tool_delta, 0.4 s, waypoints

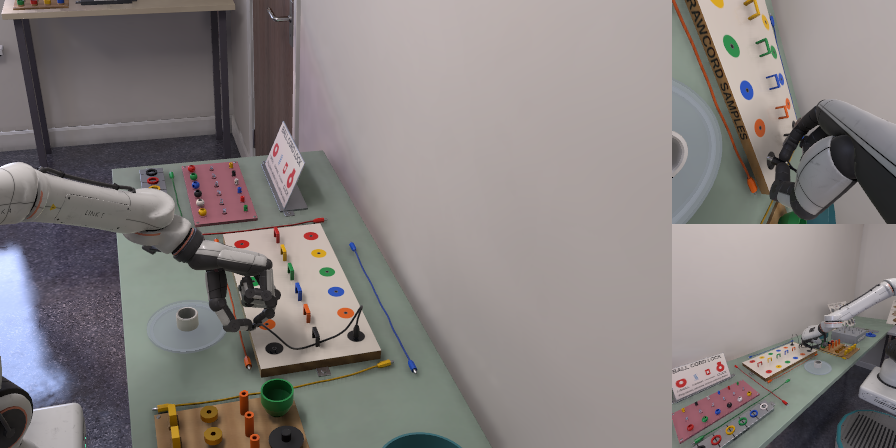R -110 939 1122, 33 83 -45, 84 -3 55, 0, tips 25 52 154, 28 77 157, 9 64 89, -15 61 79, -31 59 72. Base. Camera 1002, 2 53 85, 100 -4 0

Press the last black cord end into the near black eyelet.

R480522519515459519500t502514493i500487493m500499500r500500500l501500501
